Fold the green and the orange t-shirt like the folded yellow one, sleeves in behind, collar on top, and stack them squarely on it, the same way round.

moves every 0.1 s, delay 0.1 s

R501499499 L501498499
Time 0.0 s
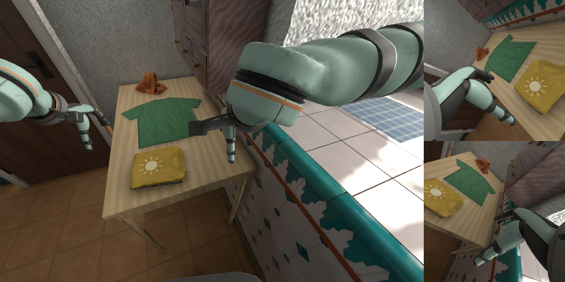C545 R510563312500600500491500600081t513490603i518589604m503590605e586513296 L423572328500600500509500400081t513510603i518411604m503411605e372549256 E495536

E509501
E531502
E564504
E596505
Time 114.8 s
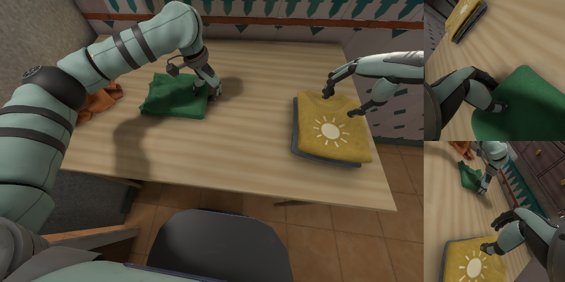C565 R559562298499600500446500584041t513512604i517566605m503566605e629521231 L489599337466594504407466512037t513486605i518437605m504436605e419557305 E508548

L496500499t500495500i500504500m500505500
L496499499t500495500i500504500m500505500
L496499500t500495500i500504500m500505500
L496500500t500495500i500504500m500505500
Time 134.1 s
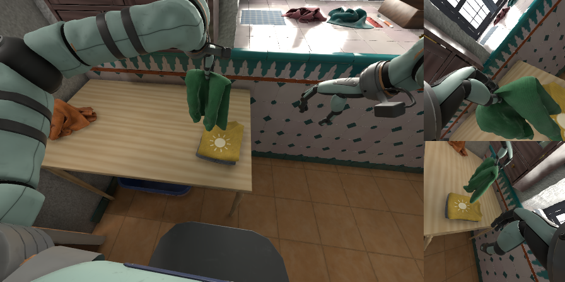C555 R562571320499600500446500584041t513512604i517566605m503566605e629536251 L497567361502600509478509403000t509470605i518458605m503456607e419535313 E508548

hold
hold
L502499501503500499500
L504499503505500499500
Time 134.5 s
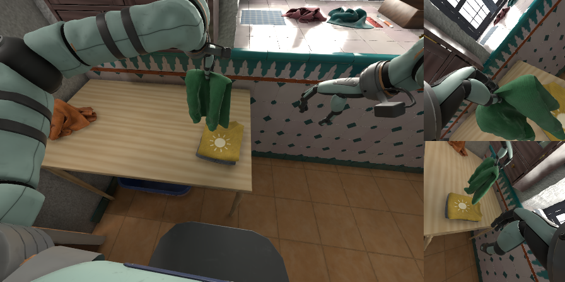C555 R562571320499600500446500584041t513512604i517566605m503566605e629536251 L497567361502600509478509403000t509470605i518458605m503456607e419535313 E508548

L505500504507500499500
L506500505508499498500
L507501506509499498500
L507501507510500498500
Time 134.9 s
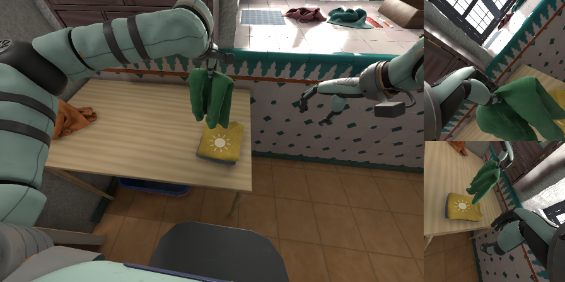C555 R562571320499600500446500584041t513512604i517566605m503566605e629536251 L499568363504598518479518404000t509470605i518458605m503456607e420537314 E508548

L507501507510500498500
L508501507510499498500
L508501507510499497500
L507501507510500497500
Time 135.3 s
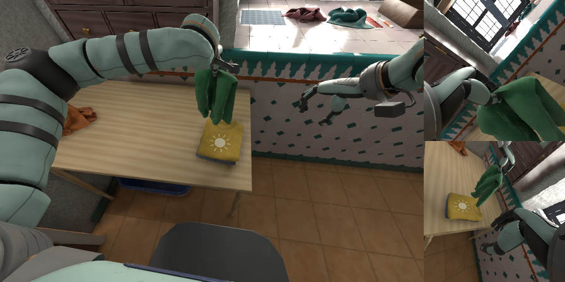C555 R562571320499600500446500584041t513512604i517566605m503566605e629536251 L503569367506594532480533408000t509470605i518458605m503456607e422540315 E508548

L507501507510500498500
L507501507510499498500
L507500506509499498500
L506501505509500498500m501516491
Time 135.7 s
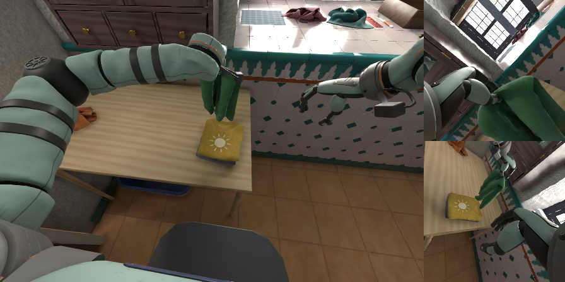C555 R562571320499600500446500584041t513512604i517566605m503566605e629536251 L507570371509589546482547413000t509470605i518458605m503456607e425545316 E508548

L505501505508500498500
L504500504506500498500
L502499501504500499500
hold
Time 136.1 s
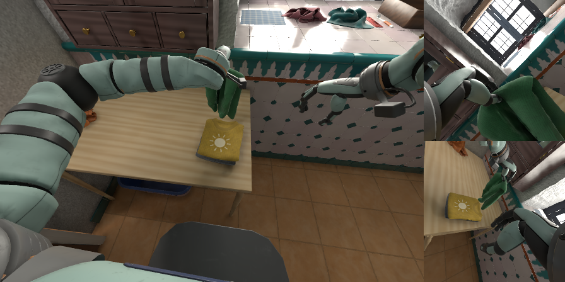C555 R562571320499600500446500584041t513512604i517566605m503566605e629536251 L510570374511583555484556419000t509469605i518458605m504455607e427548317 E508548

hold
hold
hold
hold
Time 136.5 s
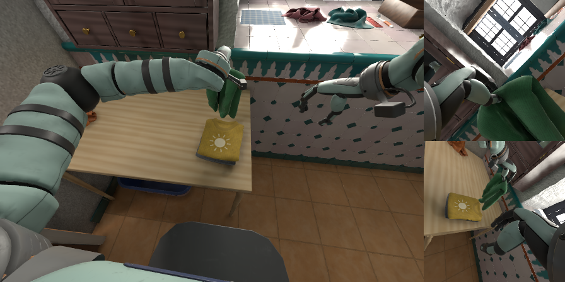C555 R562571320499600500446500584041t513512604i517566605m503566605e629536251 L510570374511582556484557420000t509469605i518458605m504455607e427549317 E508548

L498498500
hold
hold
hold
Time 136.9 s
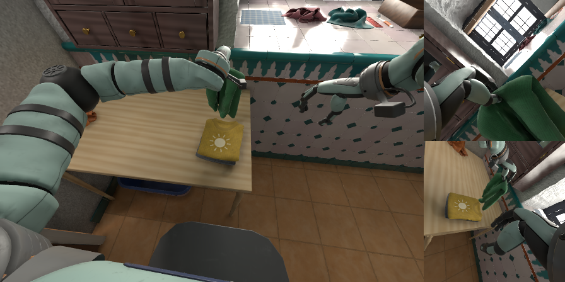C555 R562571320499600500446500584041t513512604i517566605m503566605e629536251 L510570375511582556484557420000t509469605i518458605m504455607e427549317 E508548

hold
hold
hold
hold
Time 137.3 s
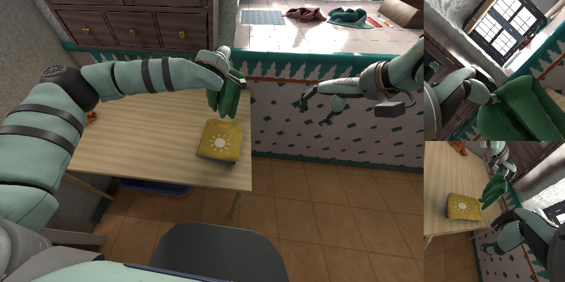C555 R562571320499600500446500584041t513512604i517566605m503566605e629536251 L510570375511582556484557420000t509469605i518458605m504455607e427549317 E508548

hold
hold
hold
L498498498496500501500
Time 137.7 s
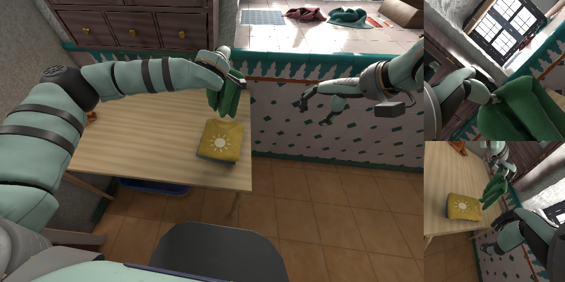C555 R562571320499600500446500584041t513512604i517566605m503566605e629536251 L510570375511582556484557420000t509469605i518458605m504455607e427549317 E508548

L498498497492500501500
L499497496491500502500
L499497496490500502500
L498498496488500502500e505488501
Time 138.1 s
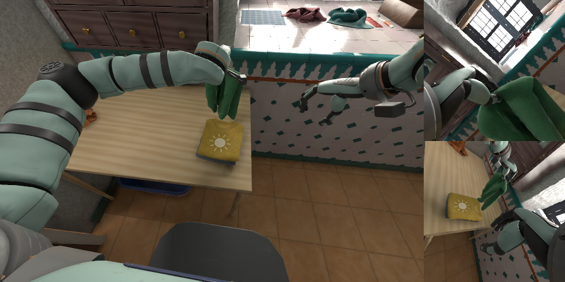C555 R562571320499600500446500584041t513512604i517566605m503566605e629536251 L510570374510587548483549415000t509469605i518458605m504455607e428547317 E508548

L498498496487500503500
L497497496486500503500
L498497495486500503500
L498497495486500503500
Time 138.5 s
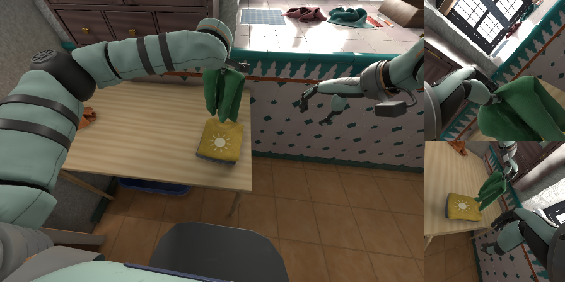C555 R562570319499600500446500584041t513512604i517566605m503566605e629535251 L509570372506595530481531407000t509470605i518458605m504456607e429541317 E508548

L498497495485500503500
L498498495484500503500
L498498496485500503500
L498498496485500503500
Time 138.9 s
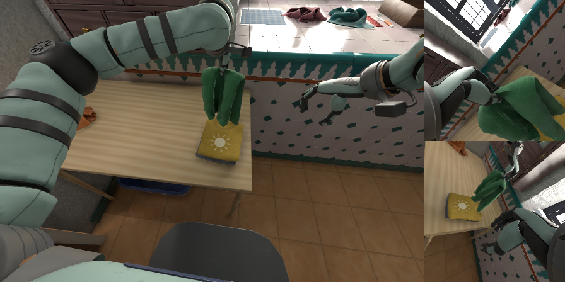C555 R562570320499600500446500584041t513512604i517566605m503566605e629535251 L508570369501600508480508402000t509470605i518458605m504456607e433538317 E508548

L499498495485500503500
L498498496485500503500
L498498496486500503500
L498498495486500502500
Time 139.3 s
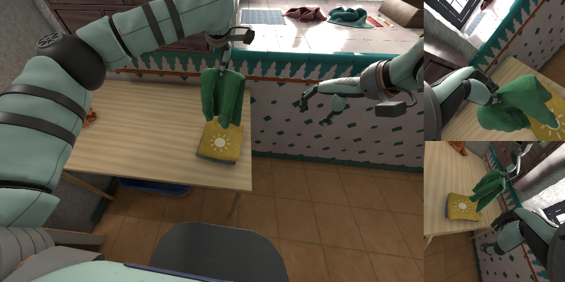C555 R562570319499600500446500584041t513512604i517566605m503566605e629535251 L508570367497599485480485403000t509470605i518458605m504456607e439535317 E508548

L498499495487500502500
L498499496488500503500
L498499497489500503500
L498499497490500502500
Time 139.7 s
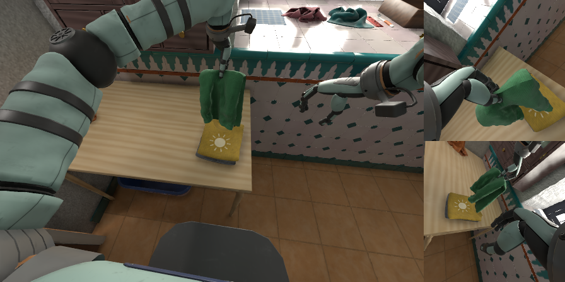C555 R562570319499600500446500584041t513512604i517566605m503566605e629535251 L508570365493594466481465408000t509470605i517458605m504456607e445534317 E508548

L498499496491499502500
L498498497495500501500
hold
L498499499500500500500
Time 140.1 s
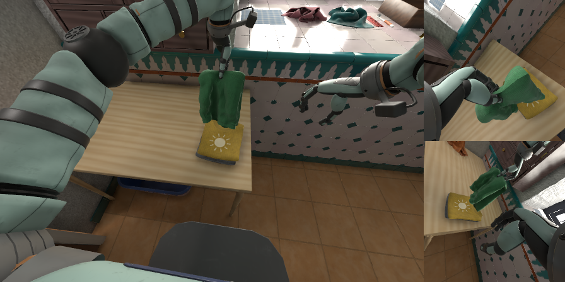C555 R562570319499600500446500584041t513512604i517566605m503566605e629535251 L507570364491588454482453413000t509470605i517458605m504456607e450533317 E508548

hold
hold
hold
L499498498
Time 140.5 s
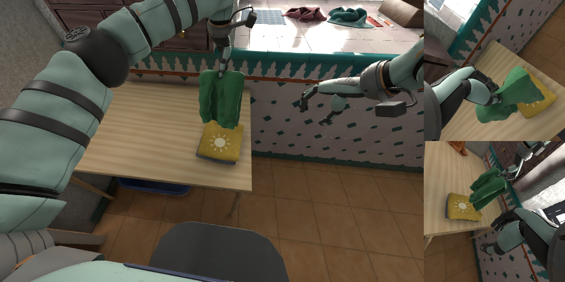C555 R562570319499600500446500584041t513512604i517566605m503566605e629535251 L507570364491588454482453413000t509470605i517458605m504456607e451534317 E508548

hold
hold
hold
hold
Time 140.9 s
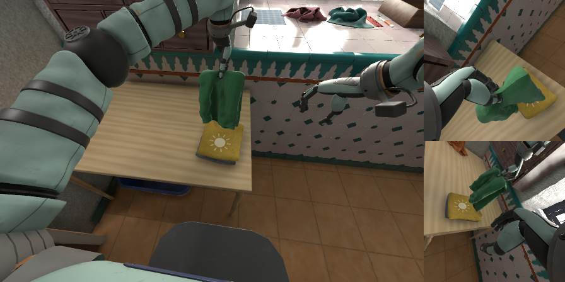C555 R562570319499600500446500584041t513512604i517566605m503566605e629535251 L507570364491588454482453413000t509470605i517458605m504456607e450533317 E508548

hold
hold
hold
hold
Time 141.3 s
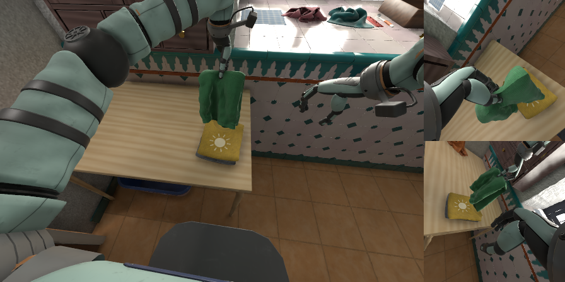C555 R562570319499600500446500584041t513512604i517566605m503566605e629535251 L507570364491588454482453413000t509470605i517458605m504456607e450533317 E508548

hold
hold
hold
hold
hold
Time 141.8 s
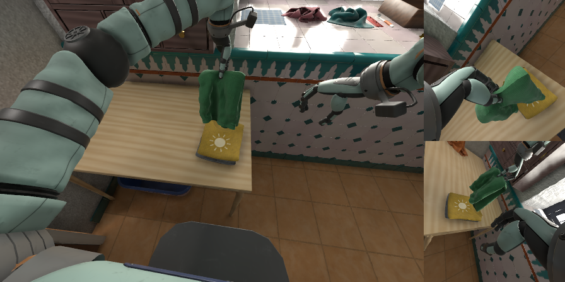C555 R562570319499600500446500584041t513512604i517566605m503566605e629535251 L507570364491588454482453413000t509470605i517458605m504456607e450533317 E508548

hold
hold
B506500501
B517500502
B526500503
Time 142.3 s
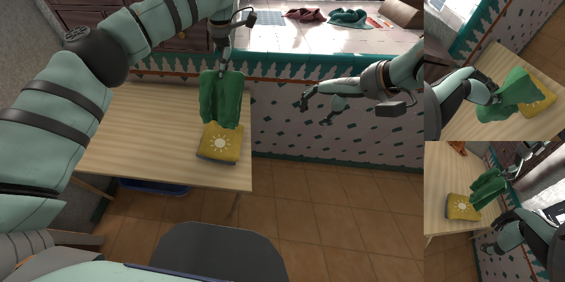C554 R562570320499600500446499584041t513512604i517566605m503566605e629536251 L507570365491589455482454413000t509470605i517458605m504456607e451534317 E508548

B525500503
B515500502
L498496496
hold
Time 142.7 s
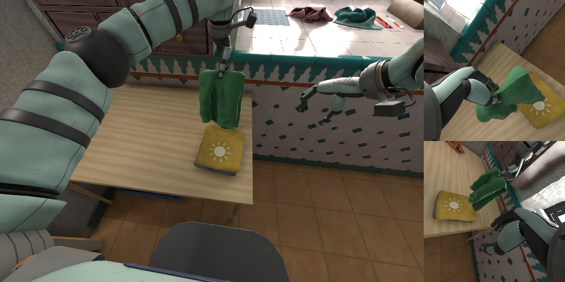C555 R562571319499600499446501584041t513512604i517566605m503566605e628535247 L507572363491588453483452414000t509470605i517458605m504456607e450533312 E508548

hold
hold
hold
hold
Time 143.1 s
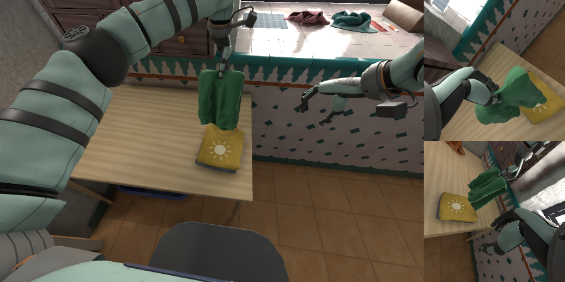C554 R562570320499600500446499584041t513512604i517566605m503566605e629535252 L507570365491589455482454413000t509470605i517459605m504456607e451534319 E508548

hold
hold
hold
hold
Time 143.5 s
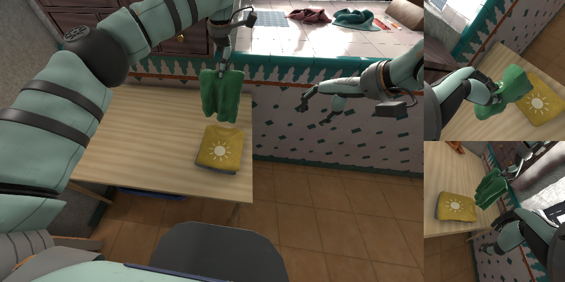C555 R562570319499600500446500584041t513512604i517566605m503566605e629535250 L507570364491588454482453413000t509470605i517458605m504456607e450533316 E508548

hold
hold
hold
hold
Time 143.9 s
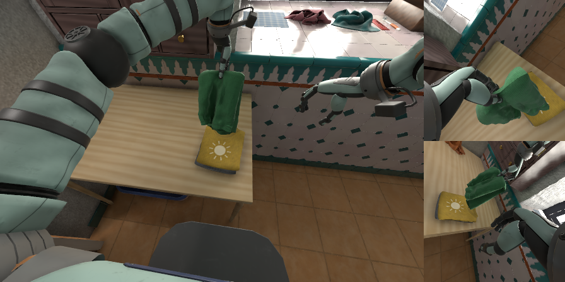C555 R562570320499600500446500584041t513512604i517566605m503566605e629535251 L507570364491588454482453413000t509470605i517459605m504456607e451534317 E508548

hold
hold
L502500503501500500500
L507503509
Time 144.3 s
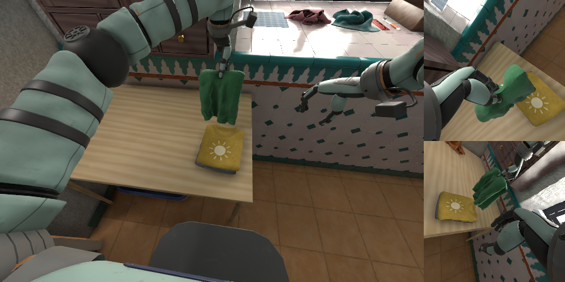C555 R562570319499600500446500584041t513512604i517566605m503566605e629535251 L507570364491589454482454413000t509470605i517458605m504456607e450533317 E508548

L510505512502500499500
L510507512503500499500
L508508511503501499500
L506509510504501499500
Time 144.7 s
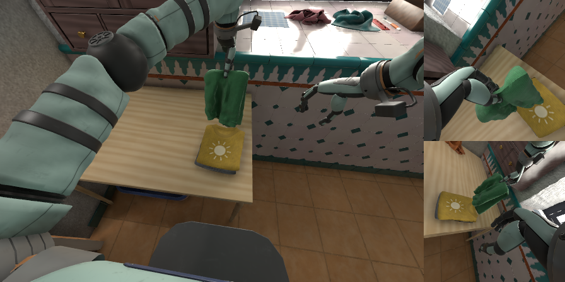C555 R562570319499600500446500584041t513512604i517566605m503566605e629535251 L511573369491590456482456412000t509470605i517458605m504456607e459535315 E508548

L505511509504500500500
L503513507503500500500
L502515506503500499500
L501517505504500499500
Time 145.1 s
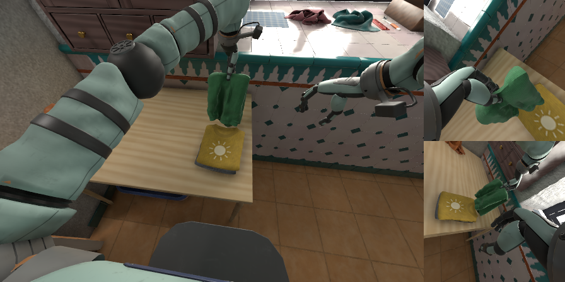C555 R562570319499600500446500584041t513512604i517566605m503566605e629535251 L515579375492592461481460410000t509470605i517458605m504456607e466538314 E508548

L500517503503500499500
L500516501503500499500
L499516500
L499513499502500499500
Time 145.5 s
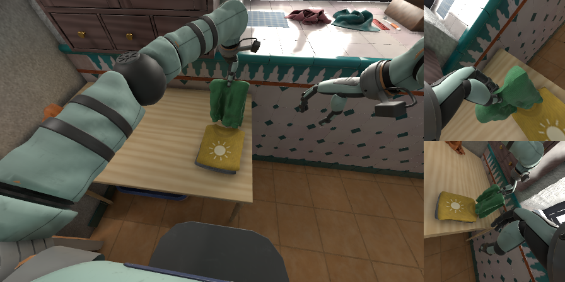C555 R562570319499600500446500584041t513512604i517566605m503566605e629535251 L516588377493593465481464409000t509470605i517458605m504456607e466542314 E508548

L499507498
L498501498
hold
hold
